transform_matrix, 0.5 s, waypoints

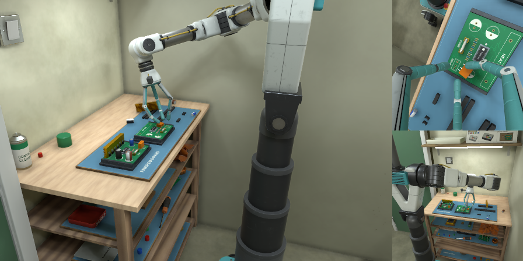R 454 -285 64, -33 7 -94, 94 -8 -34, 34, tips 0 -23 200, 20 12 200, -20 11 200. Base. Camera 17 828 567, 23 -88 -42, -96 -27 3
matrix: 0.098 0.938 -0.333 0.454 0.994 -0.079 0.072 -0.285 0.041 -0.339 -0.940 0.064; gripper: 0.034; thumb: 0.000 -0.023 0.200; index: 0.020 0.012 0.200; middle: -0.020 0.011 0.200
base: 0.000 0.000 0.000

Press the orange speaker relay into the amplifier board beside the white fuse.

matrix: 0.152 0.687 -0.711 0.467 0.988 -0.104 0.112 -0.282 0.003 -0.719 -0.695 0.068; index: 0.021 0.012 0.200; middle: -0.020 0.012 0.200
